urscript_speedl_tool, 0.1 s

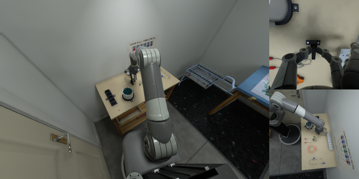R -25 701 741, -9 100 2, -52 -7 85, 9, tips 0 -18 176, 30 118 162, 0 15 178, -30 121 161. Camera 777, 0 77 64, 100 0 0

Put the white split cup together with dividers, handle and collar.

speedl(in_tool([0.009, -0.003, -0.112, 0.00, 0.00, 0.00]), a=5)
rq_move(255)
set_thumb([0.000, 0.000, 0.000])
set_index([0.000, -0.013, 0.013])
set_middle([0.000, -0.014, -0.004])
set_ring([0.000, 0.000, 0.000])
